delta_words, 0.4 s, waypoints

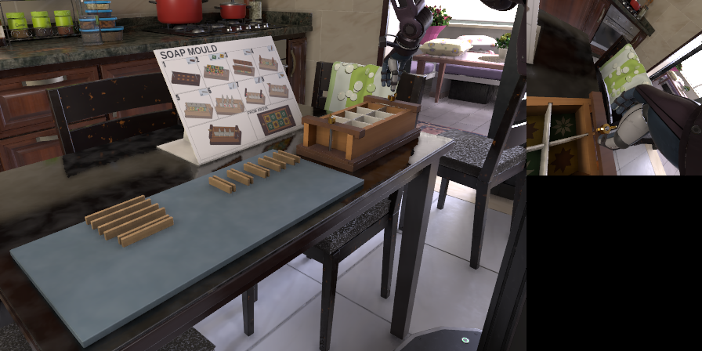R 360 261 1181, 0 100 0, -6 0 100, 48, tips 12 9 105, 18 70 106, 3 70 105, -10 70 103, -23 73 92. Base. Camera 1166, 0 42 91, 100 1 0

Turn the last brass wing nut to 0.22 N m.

R right 22 up 63 near 22 tipaway 0 open 33t501481499i500518499m500520500r500520500l500515494 B500500500
